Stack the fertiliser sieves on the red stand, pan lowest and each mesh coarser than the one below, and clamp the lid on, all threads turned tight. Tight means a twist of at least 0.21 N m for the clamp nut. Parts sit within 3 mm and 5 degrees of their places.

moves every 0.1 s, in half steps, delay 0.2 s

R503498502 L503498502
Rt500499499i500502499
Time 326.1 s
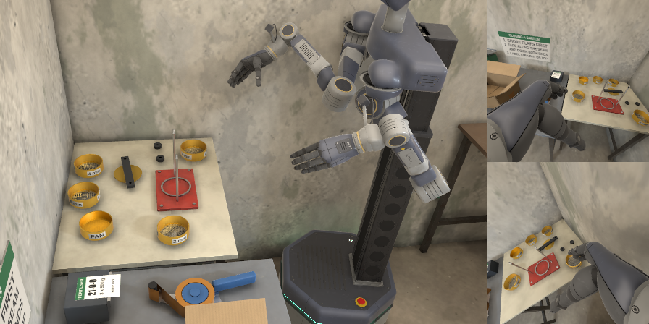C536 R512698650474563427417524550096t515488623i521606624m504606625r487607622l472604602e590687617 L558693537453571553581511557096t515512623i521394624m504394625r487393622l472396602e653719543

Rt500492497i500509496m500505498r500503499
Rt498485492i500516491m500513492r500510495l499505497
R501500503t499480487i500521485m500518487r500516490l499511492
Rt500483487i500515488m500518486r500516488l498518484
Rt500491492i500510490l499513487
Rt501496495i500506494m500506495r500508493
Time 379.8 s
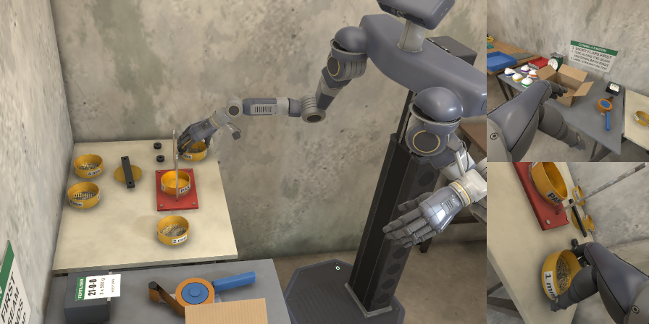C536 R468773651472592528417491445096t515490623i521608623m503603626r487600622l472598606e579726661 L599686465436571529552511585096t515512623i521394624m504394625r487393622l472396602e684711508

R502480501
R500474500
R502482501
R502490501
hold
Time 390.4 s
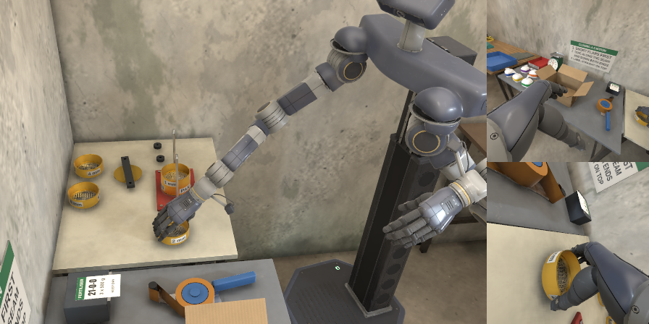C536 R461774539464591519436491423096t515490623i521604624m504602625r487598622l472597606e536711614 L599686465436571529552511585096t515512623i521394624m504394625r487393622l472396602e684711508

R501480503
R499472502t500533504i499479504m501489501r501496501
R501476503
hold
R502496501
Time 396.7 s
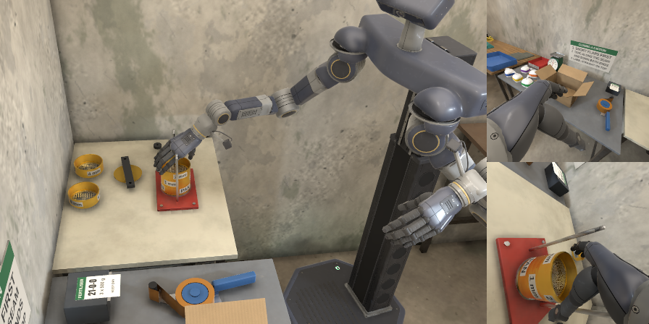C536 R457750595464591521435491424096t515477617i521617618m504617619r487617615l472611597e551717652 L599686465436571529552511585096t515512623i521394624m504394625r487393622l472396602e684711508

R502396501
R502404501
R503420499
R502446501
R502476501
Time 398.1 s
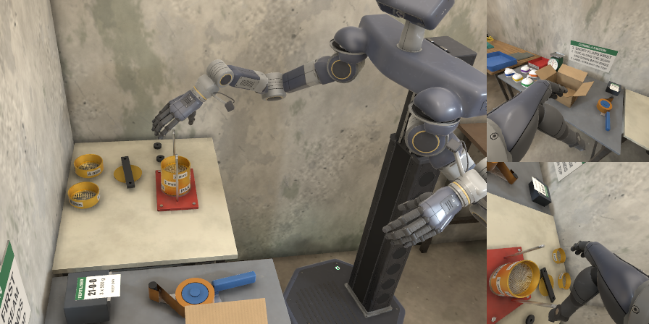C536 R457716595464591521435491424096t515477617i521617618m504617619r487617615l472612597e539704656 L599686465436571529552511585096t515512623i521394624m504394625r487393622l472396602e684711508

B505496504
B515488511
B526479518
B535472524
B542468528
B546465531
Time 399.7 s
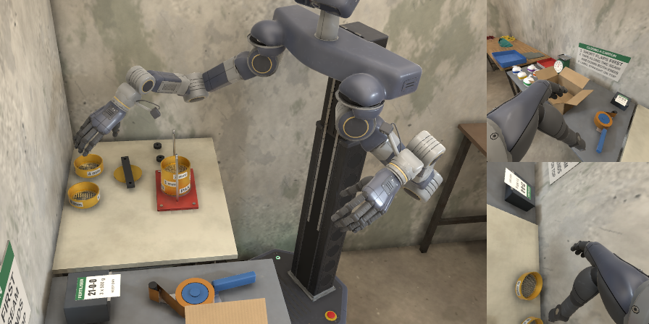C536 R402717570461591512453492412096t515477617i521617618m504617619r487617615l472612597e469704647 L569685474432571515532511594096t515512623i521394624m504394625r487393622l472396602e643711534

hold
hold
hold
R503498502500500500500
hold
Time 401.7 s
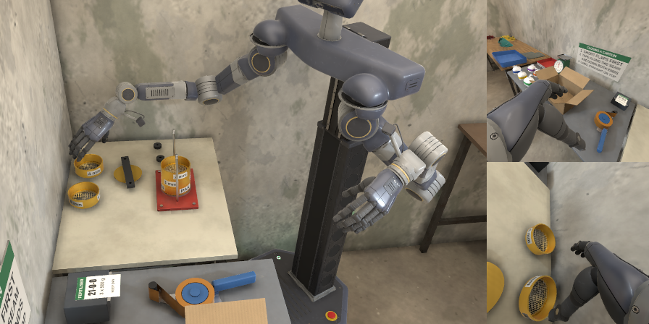C536 R381750607459591511459492409096t515477617i521617618m504617619r487617615l473612597e481712657 L569686474431571515532511594096t515512623i521394624m504394625r487393622l472396602e643711534

R480544539
R487532527500498500500
R494516513
hold
hold
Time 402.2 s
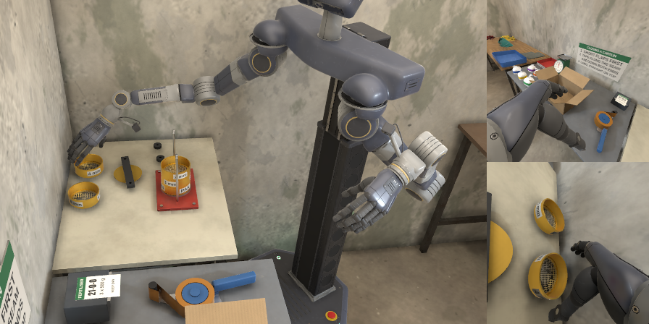C536 R375763618459591510460492409096t515477617i521617618m504617619r487617615l473612597e479711654 L569686474431571515532511594096t515512623i521394624m504394625r487393622l472396602e643711534

hold
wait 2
R502522501
R500546500
R500548500
R502538501
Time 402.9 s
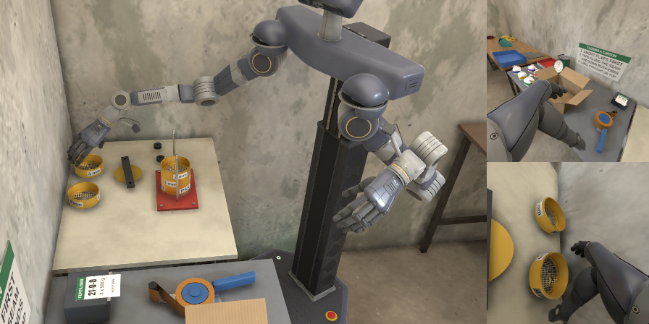C536 R375766618459591510460492409096t515477617i521617618m504617619r487617615l472612597e479712653 L569686474431571515532511594096t515512623i521394624m504394625r487393622l472396602e643711534

R503520499
R503504499
hold
R502498501
hold
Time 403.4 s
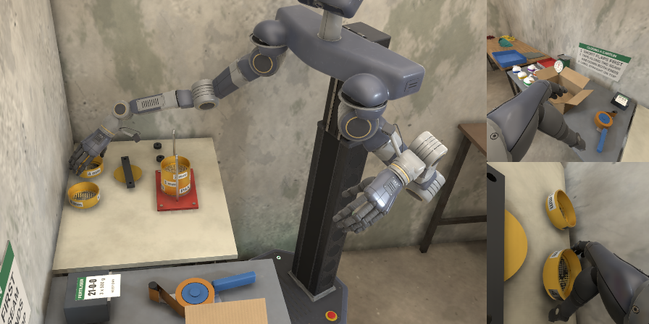C536 R375774618459590510460492409096t515477617i521617618m504617619r487617615l472612597e478713649 L569686474431571515532511594096t515512623i521394624m504394625r487393622l472396602e643711534

hold
hold
R500496500
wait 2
R503498499
hold
Rt500508505i500492505m500491505r500493505l500487509
Rt500511506i500488507m500488506r500490507l500485510
Ri500488506m500488505r500489505
Rt500510504i500496502m500489502r500487502l500496502
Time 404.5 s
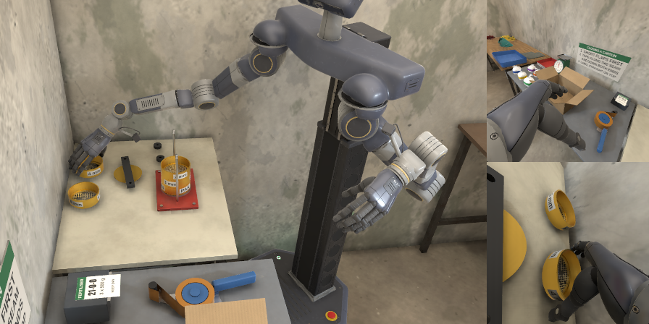C536 R375774618459590510460492409096t515478618i521615619m504615620r487616616l472610598e478713649 L569686474431571515532511594096t515512623i521394624m504394625r487393622l472396602e643711534

Rt500505502i500497501m500501500r500495500l500503498
Rt501517504i500491503m500501500
Rt501528505i499483505m500497501
Rt501529504i499481505m500494501
Rt501528503i499474506m500488501r500498500l500499501
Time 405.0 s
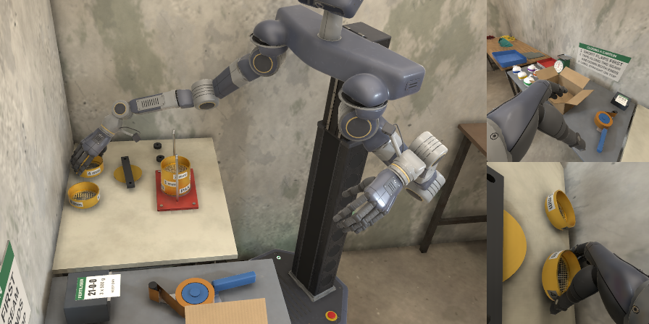C536 R375774618459590510460492409096t515487623i521609623m504605625r487602621l472600604e478713649 L569686474431571515532511594096t515512623i521394624m504394625r487393622l472396602e643711534

Rt501527503m500487501r500495500l500496502
R502500501502500501500
Rt501529504r500494501
R502496501
R502488501e498494511
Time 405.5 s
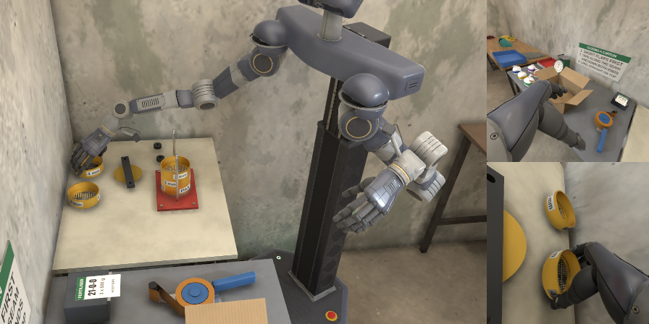C536 R375773618458590510460492409096t515492624i521608623m503604625r487600621l472598605e478713649 L569686474431571515532511594096t515512623i521394624m504394625r487393622l472396602e643711534

R502480501
R501476503t499530504r501500500
R500476500
hold
hold
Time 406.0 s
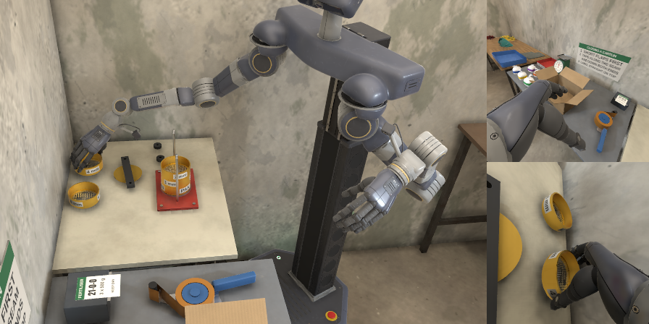C536 R375770618458590511460492409096t515491624i521606624m503604626r487597622l472597605e478712652 L569685474431571515532511594096t515512623i521394624m504394625r487393622l472396602e643711534

hold
R514478497500502500500
R530458491500506500500
R549444486499510502500
R566434483497512501500
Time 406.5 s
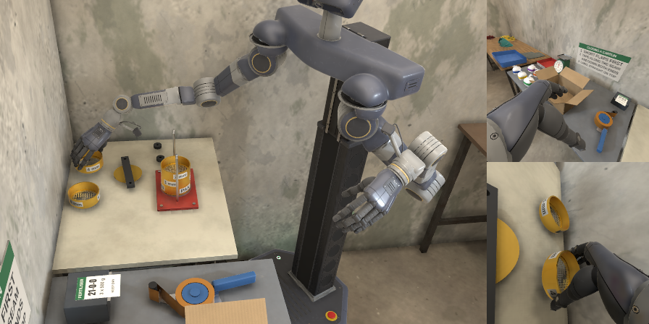C536 R377766617458590511459493409096t515491624i522607624m503604626r487597622l472597605e480712653 L569686474431571515532511594096t515512623i521394624m504394625r487393622l472396602e643711534

R572430480498516499500t499530504m502487501r500499500
R575428479498518499500
R576430477498520499500
R579432477500520500500e537522498
R579432477500520500500
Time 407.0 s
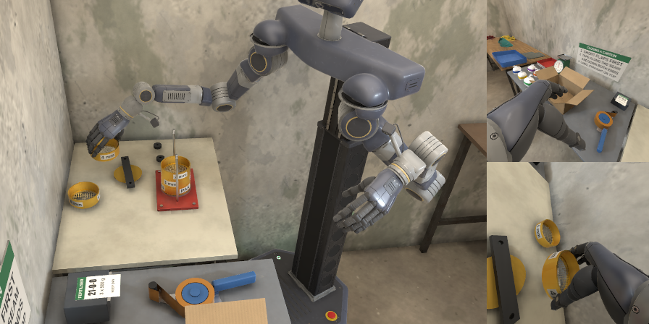C536 R395748612460590516446491416096t515492624i522607624m504605626r487597622l472597605e494720660 L569686474431571515532511594096t515512623i521394624m504394625r487393622l472396602e643711534

R581434478498522499500t500528503i498477505r500501500
R584438476498522499500
R584440476498522499500
R586444474498522499500t501526503r500497500
R587448475499522497500
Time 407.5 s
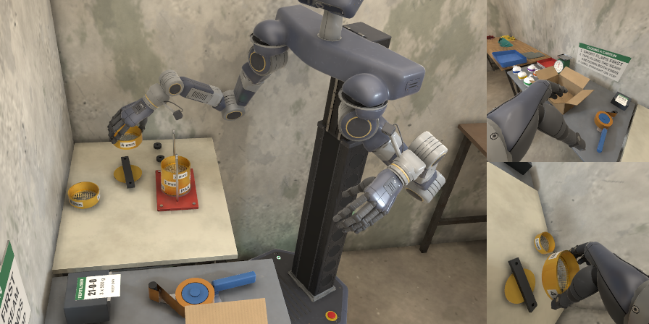C536 R418730606463590523430489429096t514492624i522606624m504604626r487597622l472597605e502726657 L569686474431571515532511594096t515512623i521394624m504394625r487393622l472396602e643711534

R592454476501520498500e480500483
R595462473500520500500i497478504m500489500r500502500e478498479
R594480472498518499500e487504473
R590502474499516497500e503512469
R574536481502514497500t501527504i498480504m501489500r500499500e547526475
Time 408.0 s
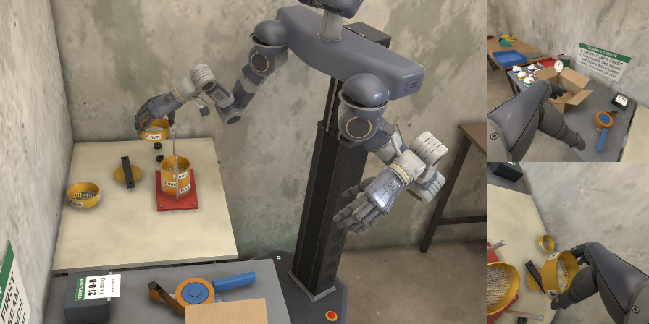C536 R442717599468591528417488445096t515492624i521605624m504603626r487596622l472597605e500728651 L569686474431571515532511594096t515512623i521394624m504394625r487393622l472396602e643711534

R551562487501512498500e588534485
R529568492500508500500e575518512
R512564496500506500500r500501500e525490549
R504564500e490474565
R502558501e488474556
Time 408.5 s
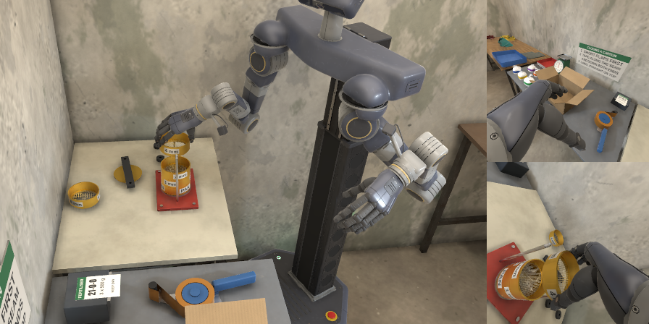C536 R457730594472591531411488456096t515491624i520605624m503603626r487596622l472597605e514733647 L570686474431571515532511594096t515512623i521394624m504394625r487393622l472396602e643711533

R502546501t500528504r500499500
R504524500
hold
R502498501
hold
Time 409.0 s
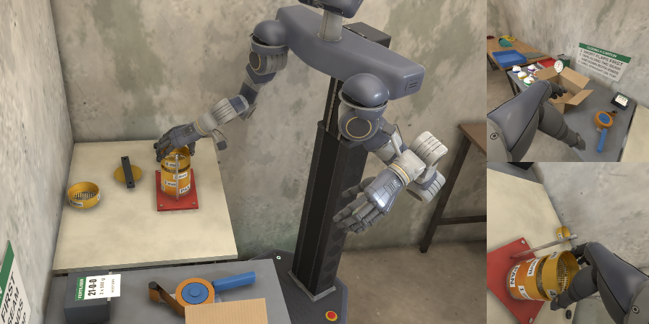C536 R457742595472591532411488456096t515491624i520605624m503603626r487596622l472597605e513728660 L570686474431571515532511594096t515512623i521394624m504394625r487393622l472396602e643711534

Rt499527504i499479505r500501500
hold
hold
R501500503t501528502i500486502m500494500r500496500l500499501
Rt502516499i501495499m500498500l500498501
Rt502513498r500496500
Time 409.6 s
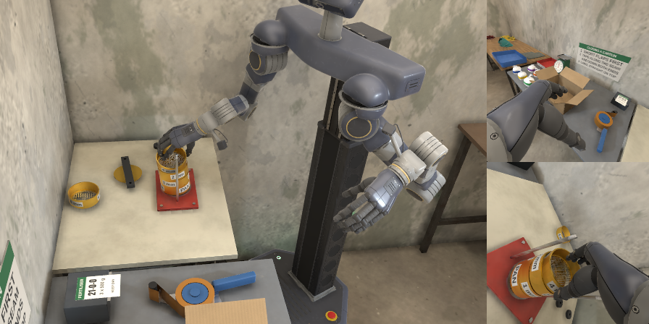C536 R458741595473591532411488456065t514510628i520587629m504594626r487597622l472597605e513728660 L570686474431571515532511594096t515512623i521394624m504394625r487393622l472396602e643711534

Rt501507498m500498500r500496500l500498501
Rt500475497i501515497m500505499r500504500l500501500
Rt500467496
Rt500467495l500502499
Rt501481495
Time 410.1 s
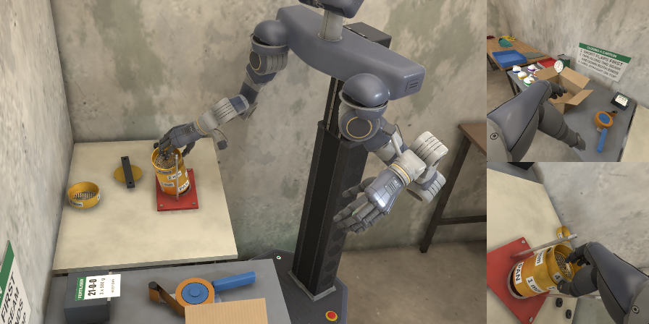C536 R458741595473591532411488456055t515519626i521585627m504592626r487592622l472596607e513728660 L570686474431571515532511594096t515512623i521394624m504394625r487393622l472396602e643711534

Rt500496499i500502500
Rt500507502
Rt500511503
Rt500508502i500503500
hold
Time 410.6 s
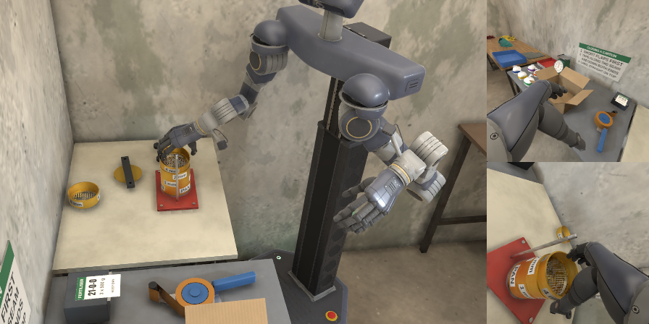C536 R458742595473591531411488456092t515489622i521595626m504597625r487597622l472596607e513728660 L570686474431571515532511594096t515512623i521394624m504394625r487393622l472396602e643711534

R501498503t500496500i499509499m500506500r500506500l500506497
R502496501t500487497i499518495m500514498r500515498l500512493
R500494500t500481492i499527488m500518494r501516495l500516490
R500492500t498486493i500517491m500514494r500512495
R502490501t500493495i501507495r500508495
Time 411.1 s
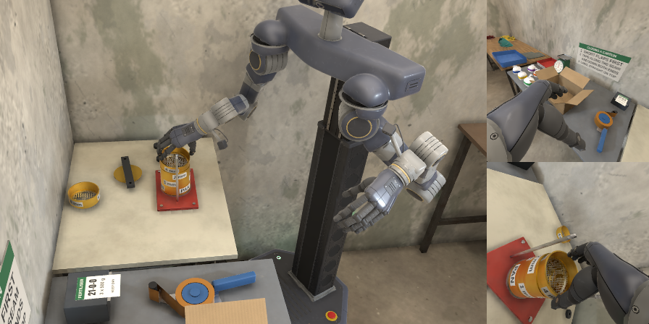C536 R458741595473591532411488456096t515490623i521605624m504603625r487604621l473601604e513728660 L570686474431571515532511594096t515512623i521394624m504394625r487393622l472396602e643711534

R501490503i501502498l499504497
Rt501500500i501501498
R502498501i500502498
Ri500503497
R500498500i500503497
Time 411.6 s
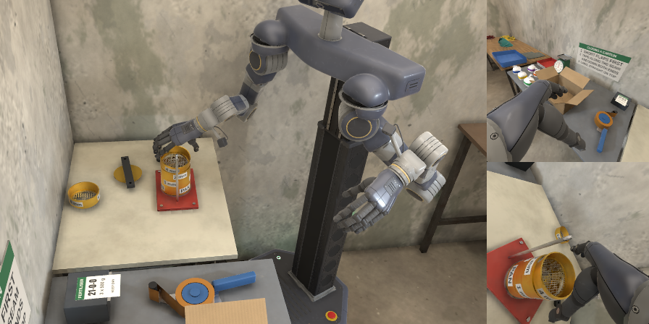C536 R458739595473591531411488456096t515477617i521616619m504617619r487618615l472614595e513728659 L570686474431571515532511594096t515512623i521394624m504394625r487393622l472396602e643711534

Ri501504497
Ri501504497
Ri500504497
R499500502501502498500
R497504501502506497500
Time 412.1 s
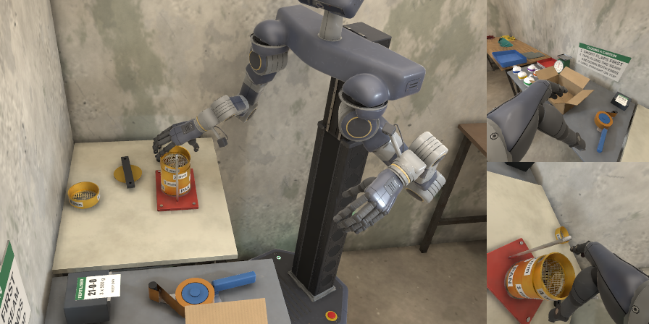C536 R458739595473591532411488456096t515477617i521616620m504617619r487618615l472615595e513728659 L570686474431571515532511594096t515512623i521394624m504394625r487393622l472396602e643711534

R496508500504512493500
R496512500508516488500
R497518501509516487500
R500528500
R501528503e513500506
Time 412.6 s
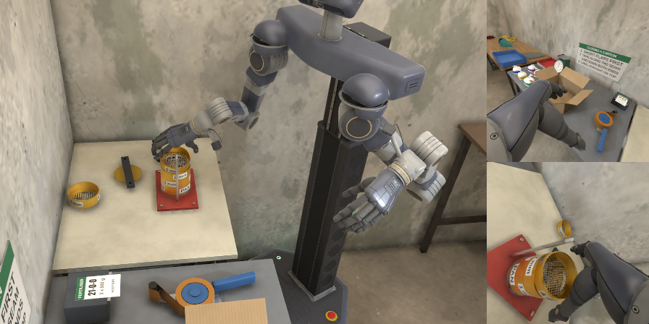C536 R457741595483591538406497465096t515477617i521616620m504617619r487618615l472615595e515733650 L570686474431571515532511594096t515512623i521394624m504394625r487393622l472396602e643711534

R500516504e507500507
Re502500501
R502500501500500500500i501504497
Ri501505496
Rt500505503i501491504m500494504r500495504l500494504
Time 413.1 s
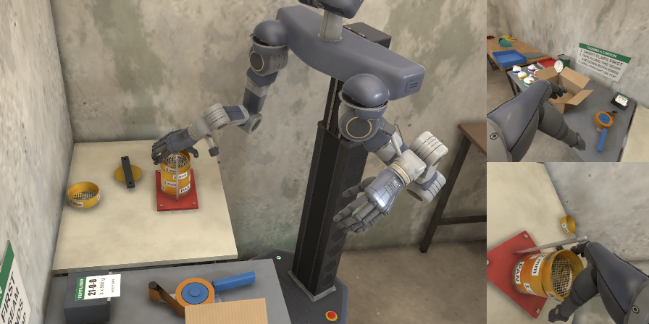C536 R457746595485591539406499467096t515477617i521616620m504617619r487618615l472615595e517734648 L570685474431571515532511594096t515512623i521394624m504394625r487393622l472396602e643711533

Rt500512507i500489505m500488507r500489507l500489508
Ri500491504m500488506r500488506l500490507
R501500503t500509504m500488503r500487503l501490506
Rt500503501i500496502m500501500r500493501l501496503
Rt501512503i500491503m500501499
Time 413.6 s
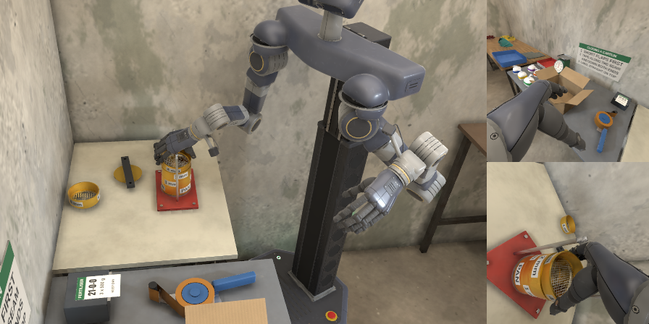C536 R457746595485591540406499467096t515485622i521609623m504606625r487607621l472604602e517734647 L570686474431571515532511594096t515512623i521394624m504394625r487393622l472396602e643711533

Rt501521504i499486504m500499500
Rt501525504i499485504m500495500
Ri499485504
Rt501526505i499480505m500492501r500495500l499498501
Rt501525504
Rm500493501
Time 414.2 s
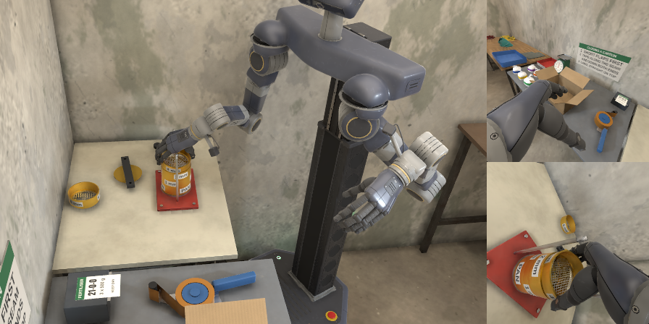C536 R457746595485591540406499467096t515490623i521607623m504603625r487601622l473600605e517734647 L570686474431571515532511594096t515512623i521394624m504394625r487393622l472396602e643711533

R499500502t502528505r500497500
R499490502
R499486502
R502490501
hold
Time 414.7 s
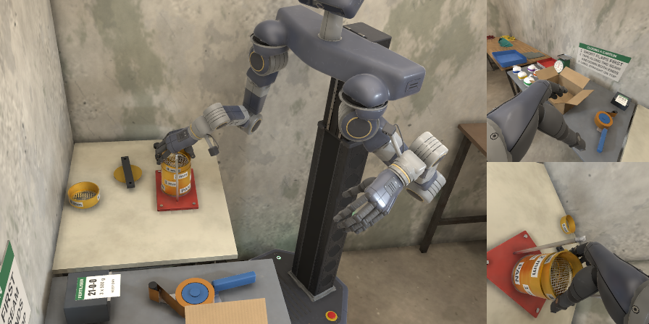C536 R457745595486591540406499467096t515488623i521607624m504602625r487597621l472596607e517734646 L570686474431571515532511594096t515512623i521394624m504394625r487393622l472396602e643711533

hold
hold
R499494502492500497500
R498492503484500492500
R500492504479500489500
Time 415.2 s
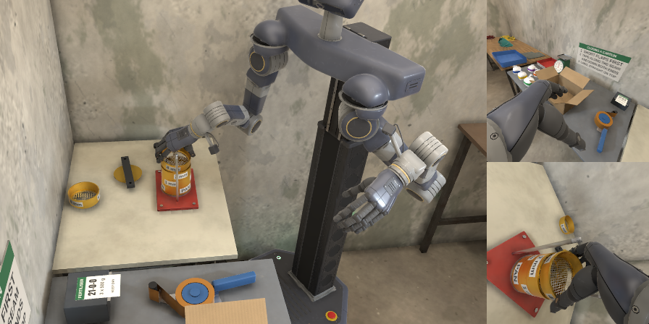C536 R457744595486591539406499467096t515488623i521607624m504602625r487597621l472596607e517734646 L570686474431571515532511594096t515512623i521394624m504394625r487393622l472396602e643711533

R500490504474500488500
R498490503478500490500
R498492503484500495500
R501496503492502497500t500527504
R502498501
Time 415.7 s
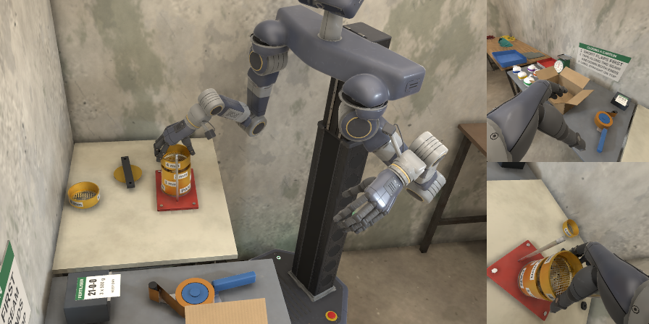C536 R457742595495598520406501467096t515488623i521607624m504602625r487597621l472596607e521735645 L570686474431571515532511594096t515512623i521394624m504394625r487393622l472396602e643711533

hold
R501498503500500500500
hold
R501500503
R501508503499500502500e504494519
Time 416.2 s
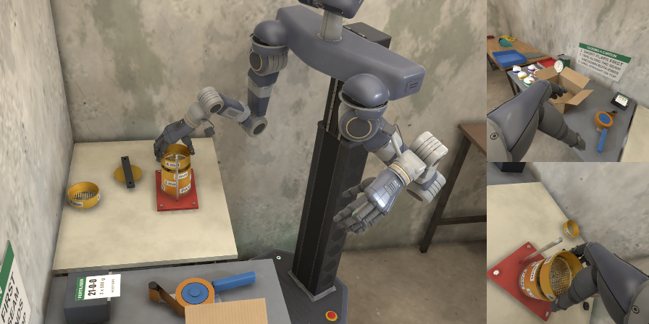C536 R457741595496598518405502467096t515489623i521607624m504602626r487597621l472596607e522735645 L570686474431571515532511594096t515512623i521394624m504394625r487393622l472396602e643711533

R502516504496500502500e508490531
R502516504e503490533
R502514504e493492526
R501512503e489492524
R500508500e489490521
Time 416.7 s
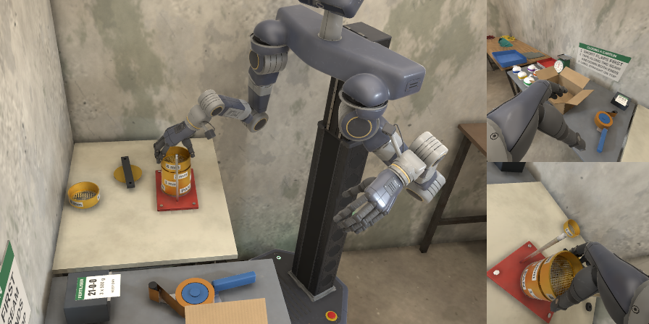C536 R457744595495599516405500468096t515489623i521607624m504602626r487597621l472596606e522733650 L570686474431571515532511594096t515512623i521394624m504394625r487393622l472396602e643711534

R500504500t499525504r500497501e488492516
R500502500e486494510
R500500500e491498506
hold
hold
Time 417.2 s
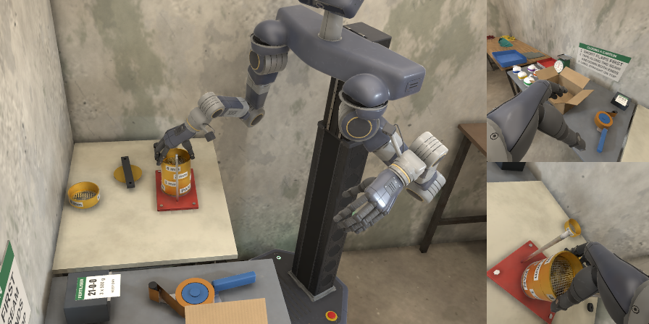C536 R457746595494599516405500467096t514489623i521606624m504602626r487597622l472596606e519731656 L570686474431571515532511594096t515512623i521394624m504394625r487393622l472396602e643711534

R500500500
hold
R498500499
hold
R500500500
hold
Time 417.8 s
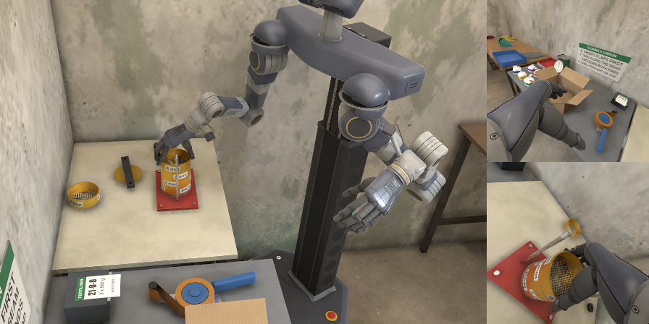C536 R456746594494599516405500467096t514488623i521606624m504602626r487596622l472596606e519731655 L570686474431571515532511594096t515512623i521394624m504394625r487393622l472396602e643711534

hold
Rt500513503i500491502m500497500r500499500l500501500
Rt501500500i500499500m500499500r500499500l500501500
R500500500t500499500i500502499m500502500r500502500
Rt500498499i500504498m500503500r500503500l500502499
Rt500498499i500504497m500504499r500505500l500504498
Rt500494497i500508495m500508497r500512498l500509495
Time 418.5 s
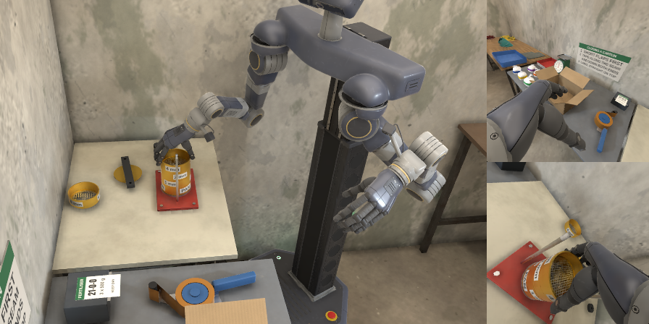C536 R456746594494599516405500467096t514486622i521606624m504603626r487597622l472596606e519731655 L570686474431571515532511594096t515512623i521394624m504394625r487393622l472396602e643711534

Rt500490494i500511494m500512494r500517494l500517489
Rt501493496i500506497r501512495
Rr501508496
hold
Rt501501500r500502499
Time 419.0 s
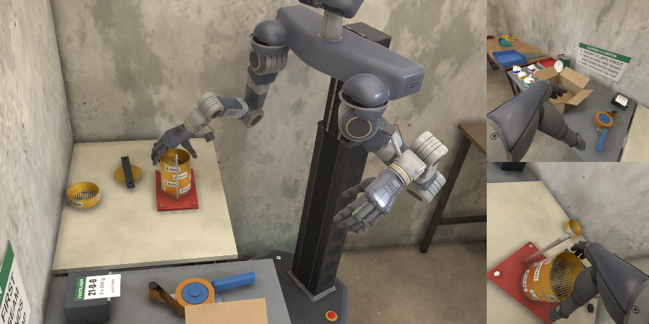C536 R456746594495599516405500467096t514477617i521618617m503615620r487614617l472611597e519731655 L570686474431571515532511594096t515512623i521394624m504394625r487393622l472396602e643711534

Rt500500499
Rt499500500
R499498502t499500500
R499484502
R499460502500498500500
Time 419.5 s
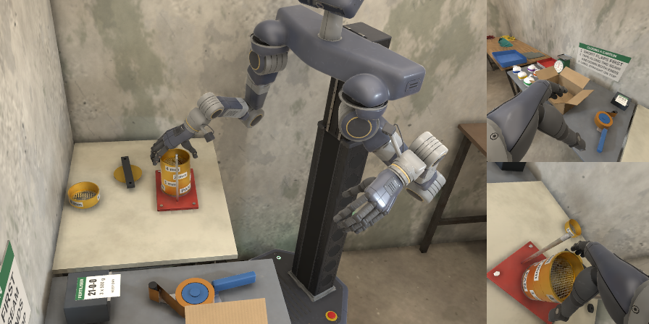C536 R456746594495599516405500467096t515477617i521617618m503617619r488617616l472614595e519731655 L570686474431571515532511594096t515512623i521394624m504394625r487393622l472396602e643711534

R491448499502494501500
R477452495503490502500
R454464490502482504500i500499500
R429480485502476504500
R416496482504472505500e436466523
